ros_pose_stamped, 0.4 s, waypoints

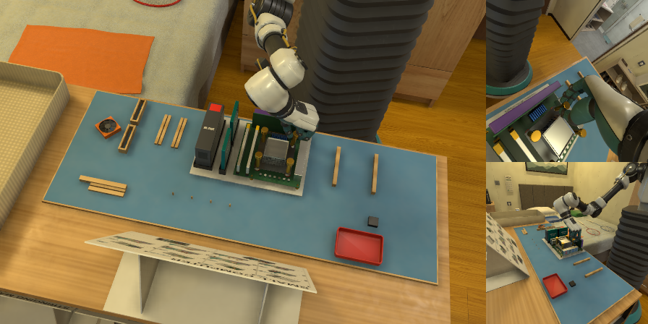R 444 -311 101, 0 -3 -100, -6 100 -3, 9, tips 16 34 124, 24 57 125, 6 59 125, -10 43 56, -22 42 51. Base. Camera 1174 -599 1113, -54 12 -83, 14 99 5
pose: {position: {x: 0.4438, y: -0.3105, z: 0.1014}, orientation: {x: -0.028, y: 1.000, z: -0.014, w: 0.002}}
gripper: {position: 0.0089}
thumb: {thumb_x: 0.0157, thumb_y: 0.0341, thumb_z: 0.1238}
index: {index_x: 0.0239, index_y: 0.0571, index_z: 0.1249}
middle: {middle_x: 0.0063, middle_y: 0.0589, middle_z: 0.1249}
ring: {ring_x: -0.0101, ring_y: 0.0431, ring_z: 0.0563}
little: {little_x: -0.0220, little_y: 0.0415, little_z: 0.0511}
base: {forward: 0.0000, left: 0.0000, turn_left: 0.000}

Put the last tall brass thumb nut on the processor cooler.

pose: {position: {x: 0.4431, y: -0.3107, z: 0.1056}, orientation: {x: -0.028, y: 0.999, z: -0.014, w: 0.002}}
gripper: {position: 0.0000}
thumb: {thumb_x: 0.0165, thumb_y: 0.0498, thumb_z: 0.1182}
index: {index_x: 0.0224, index_y: 0.0505, index_z: 0.1221}
middle: {middle_x: 0.0059, middle_y: 0.0498, middle_z: 0.1209}
ring: {ring_x: -0.0103, ring_y: 0.0433, ring_z: 0.0560}
little: {little_x: -0.0217, little_y: 0.0415, little_z: 0.0510}
base: {forward: 0.0000, left: 0.0002, turn_left: 0.000}
